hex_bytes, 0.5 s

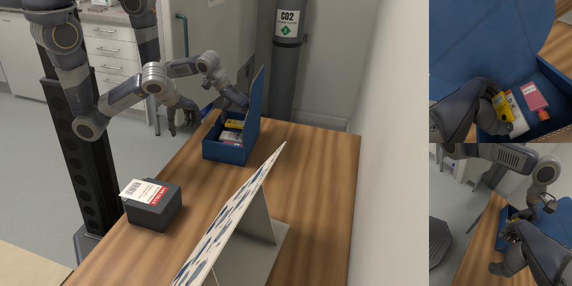R -112 575 953, 1 100 -5, 55 3 83, 61, tips 15 9 124, 21 84 125, 4 85 126, -13 85 122, -28 87 109. L 73 629 1074, -3 100 -2, -96 -2 28, 70, tips 15 -4 124, 21 -89 125, 4 -89 125, -13 -89 121, -27 -87 109. Base. Camera 1507, 0 56 83, 100 1 0

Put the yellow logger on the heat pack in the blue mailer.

8047FD7FE8008008005D08008008008008008008008008008008008008008008007F07F7A248008008006B2800800800800800800800800800800800800800800800800800800
